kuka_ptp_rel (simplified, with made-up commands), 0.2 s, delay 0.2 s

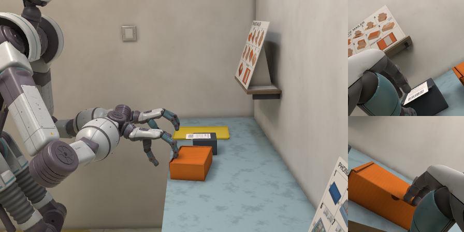R joints 50 36 -71 122 -25 -93 87, 607 -85 822, 44 -12 -89, 85 -26 46, 75, tips 21 11 153, 30 105 155, 6 107 155. L joints 10 19 -13 122 -18 -28 33, 645 167 862, 71 -7 -70, -70 6 -71, 31, tips 21 -32 153, 29 -83 155, 6 -84 155. Torso joints 495. Base. Camera 604 -1655 1388, 3 97 -24, 100 -4 -3

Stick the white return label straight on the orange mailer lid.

R: PTP_REL {A1 -0.07, A2 -0.03, A3 -0.08, A4 0.04, A5 -0.12, A6 -0.09, A7 0.01}
R: GRIP(73.4)
R: SET_middle({middle_x 0.0, middle_y -0.1, middle_z -0.9})
L: PTP_REL {A1 2.45, A2 -0.06, A3 -0.81, A4 -2.80, A5 -0.44, A6 0.39, A7 0.99}
